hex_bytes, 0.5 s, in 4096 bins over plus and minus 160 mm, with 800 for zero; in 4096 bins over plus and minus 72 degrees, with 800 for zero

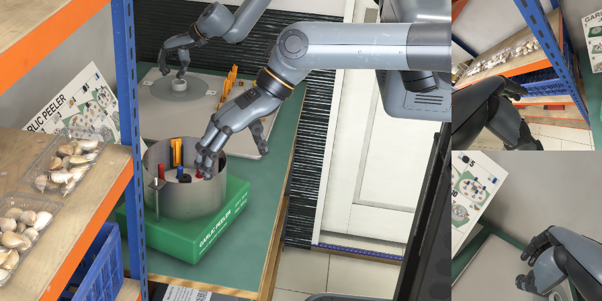R -131 764 1601, -12 99 3, -93 -12 36, 25, tips 16 26 123, 25 67 125, 6 67 124, -13 40 66. L 32 574 874, 1 100 1, 92 -1 40, 96, tips 17 13 122, 29 -106 123, 6 -107 125, -18 -107 121. Base. Camera 958, 2 54 84, 100 -3 0

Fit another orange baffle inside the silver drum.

1BD5A98ED7C381B76EBD4800800800800800800800800800800800800800800800800800800000800800800800800800800800800800800800800800800
